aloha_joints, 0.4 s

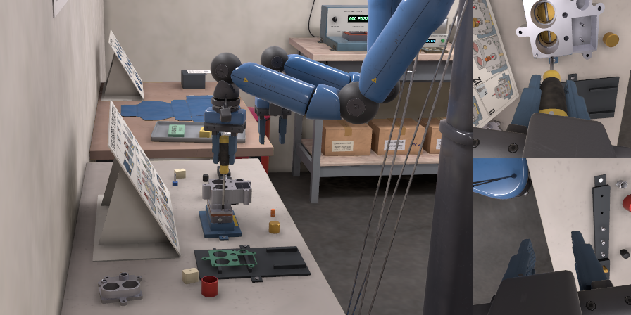R joints 0 -11 121 0 -110 -90, 359 -215 177, 0 0 -100, 100 0 0, 46. L joints -23 21 86 0 -107 -85, 524 28 200, 0 0 -100, -95 31 0, 28. Torso joints 845. Base. Camera 749 1764 746, -14 -94 -30, -99 14 2
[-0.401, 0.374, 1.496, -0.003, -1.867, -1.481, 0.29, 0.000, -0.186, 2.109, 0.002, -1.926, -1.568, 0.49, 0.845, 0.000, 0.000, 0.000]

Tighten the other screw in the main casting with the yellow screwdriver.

[-0.395, 0.372, 1.496, 0.001, -1.863, -2.447, 0.00, 0.000, -0.185, 2.108, 0.002, -1.927, -1.567, 0.49, 0.845, 0.000, 0.000, 0.000]
